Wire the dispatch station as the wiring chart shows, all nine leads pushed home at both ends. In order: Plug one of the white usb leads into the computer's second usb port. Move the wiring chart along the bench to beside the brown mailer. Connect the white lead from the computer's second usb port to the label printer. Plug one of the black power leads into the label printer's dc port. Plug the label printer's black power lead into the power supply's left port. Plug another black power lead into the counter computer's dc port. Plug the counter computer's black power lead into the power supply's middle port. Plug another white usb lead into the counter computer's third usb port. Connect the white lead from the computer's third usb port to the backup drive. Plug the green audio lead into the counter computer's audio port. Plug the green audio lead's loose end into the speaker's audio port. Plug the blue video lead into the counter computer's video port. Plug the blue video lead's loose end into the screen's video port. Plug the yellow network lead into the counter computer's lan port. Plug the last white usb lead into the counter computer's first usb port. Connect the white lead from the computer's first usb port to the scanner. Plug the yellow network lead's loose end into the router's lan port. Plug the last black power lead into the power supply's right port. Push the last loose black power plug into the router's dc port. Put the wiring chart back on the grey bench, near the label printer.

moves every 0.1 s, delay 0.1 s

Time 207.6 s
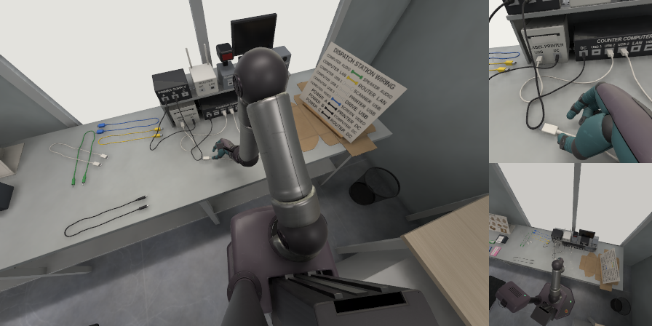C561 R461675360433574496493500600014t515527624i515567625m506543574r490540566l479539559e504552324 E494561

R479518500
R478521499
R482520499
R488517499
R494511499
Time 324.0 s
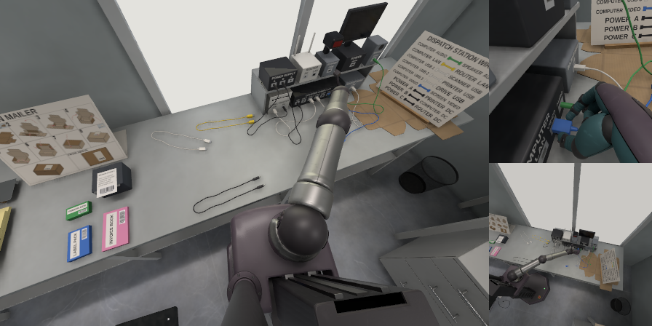C561 R623677461482577561596500529013t515527624i516566625m507545563r490543556l478542551e568609346 E494561

Rt500498500r500499505l501498506
R500496497m499500506r500499503
R503487488m499500506r500500502l500500503
R508476475500499500500r500500502l500500502
R511468456500493500500r500500502l500500502
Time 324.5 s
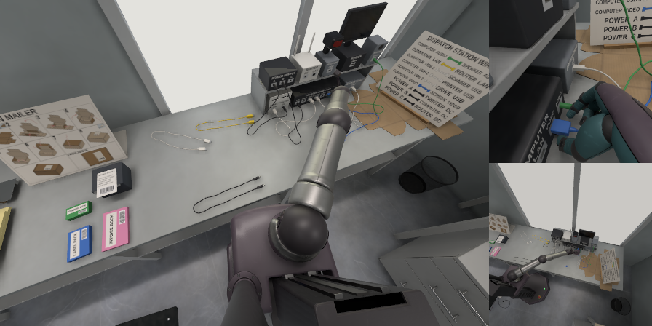C561 R624675458482577561596500529017t515524624i516569626m506544573r490541563l478540558e568603345 E494561

R511466440500486500500m500500501r500500502
R506469432500478501500r500500502
R501473431501472501500
R497475431501467500500e589489398
R497475429502463500500r500499501e581510393
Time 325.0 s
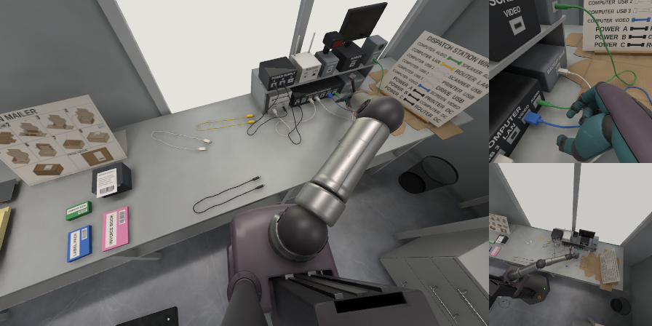C561 R627667437469577555588502548017t515524624i516569626m506544574r490541565l478540559e593582320 E494561

R498474426503460500500e568525397
R499477424503459501500e554535407
R498479428503458501500
R495483433503458501500
R491487442502458502500
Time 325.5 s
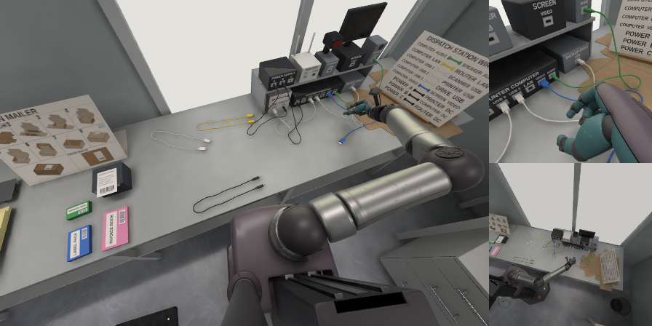C561 R625659410446577534554501584017t515524624i516569626m506544574r490540566l478540559e613591288 E494561

R487491451502459502500
R483494462501459502500
R479497471500459502500
R475498479500459502500
R472500484499459502500
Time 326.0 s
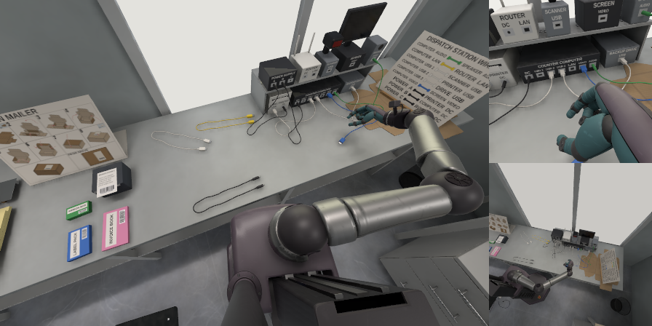C561 R619656393435576503504500600017t515524624i516569626m506544574r490540566l478540559e615600288 E494561

R471500486499460502500
R471500488499460502500
R473500489499464502500
R477501491499470502500
R483500492499479501500
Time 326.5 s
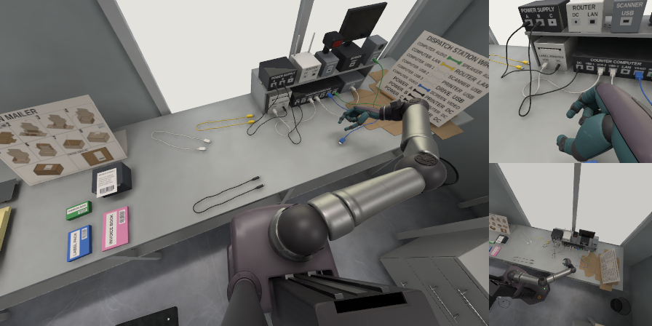C561 R609656387440575470455500589017t515524624i516569626m506544574r490540566l478540559e609606306 E494561

hold
R495499496500494500500
hold
hold
hold
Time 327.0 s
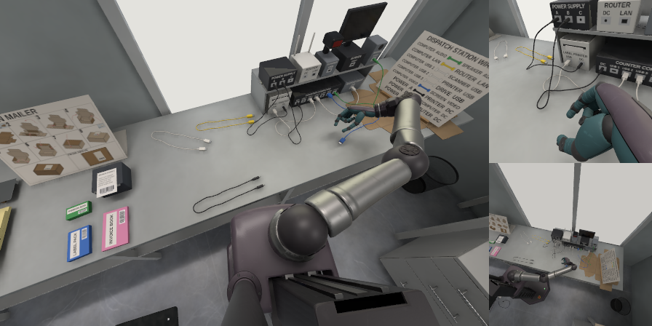C561 R606656385445574462443500582017t515524624i516569626m506544574r490540566l479540559e607607310 E494561

hold
hold
B499495500
B496483500
B491468500
B487454500
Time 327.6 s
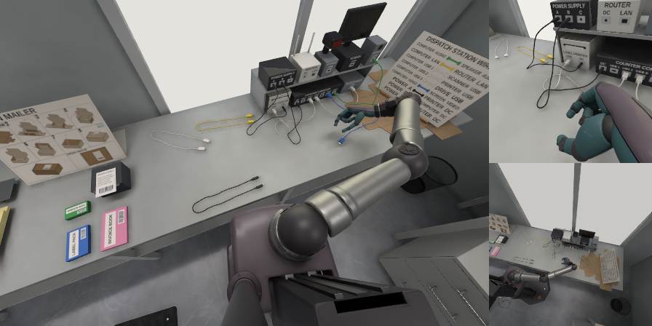C561 R607656385445574461443500582017t515524624i516569626m506544574r490540566l479540559e608607309 E494561

B485446500
B485445500
R499500500 B486450500
B489460500
B493474500
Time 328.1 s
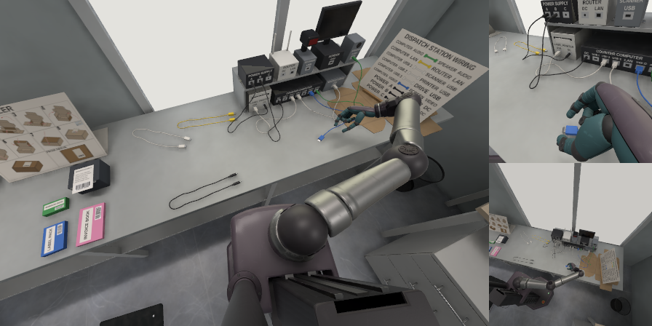C561 R606656385445574462443500582017t515524624i516569626m506544574r490540566l479540559e608607309 E494561

B498488500
B501488500
B504475500
B506458501
B507448501
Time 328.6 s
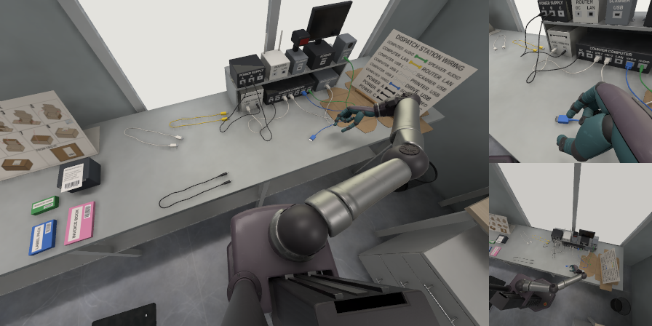C561 R607655385445574462443500582017t515524624i516569626m506544574r490540566l479540559e611607311 E494561

B507445501
B506451501
B505463501
B503480500
hold
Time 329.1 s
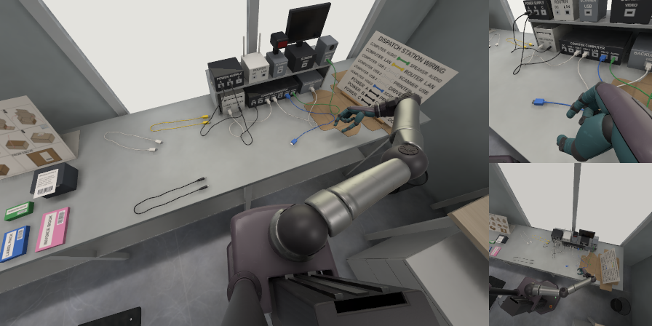C561 R605656385445574461443500582017t515524624i516569626m506544574r490540566l479540559e606607309 E494561

hold
hold
hold
hold
hold
